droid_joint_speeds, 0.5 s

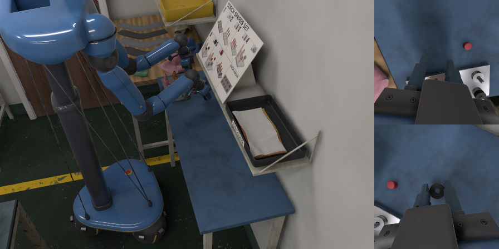R joints -22 14 88 4 -72 -7, 593 2 46, 45 24 -86, 48 -88 0, 29. L joints 0 18 95 5 -103 -27, 570 193 80, 17 -9 -98, -49 -87 0, 37. Torso joints 702. Base. Camera 18 -1366 1196, 23 70 -68, 94 -35 -4

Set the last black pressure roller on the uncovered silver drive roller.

[-0.23, -0.15, 0.35, 0.04, -0.22, -0.07, 0.74, 0.00, 0.00, 0.00, 0.00, 0.00, 0.00, 0.60, 0.000, 0.000, 0.000, 0.000]
